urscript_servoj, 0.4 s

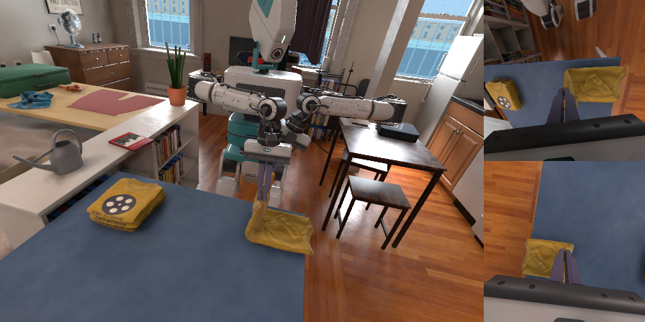R joints 102 -7 -95 55 95 -84 -115, 559 82 991, 19 5 -98, -4 -100 -6, 5. L joints 103 48 -92 124 95 -72 76, 409 95 991, 19 -31 -93, 4 95 -30, 4. Torso joints 343. Base. Camera 1131 83 1442, -85 -11 -51, -18 98 9
servoj([1.7815, -0.1204, -1.6523, 0.9571, 1.6543, -1.4716, -2.0146]) # right
rq_move(245) # right
servoj([1.7995, 0.8445, -1.5979, 2.1604, 1.6608, -1.2537, 1.3255]) # left
rq_move(246) # left
set_torso([0.343])
set_base([0.000, 0.000, 0.0000])

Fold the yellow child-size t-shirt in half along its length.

servoj([1.7814, -0.0449, -1.6503, 1.0332, 1.6426, -1.4799, -1.9724]) # right
rq_move(248) # right
servoj([1.7860, 0.7831, -1.5873, 2.1160, 1.6691, -1.2453, 1.2945]) # left
rq_move(247) # left
set_base([0.000, 0.000, 0.0492])
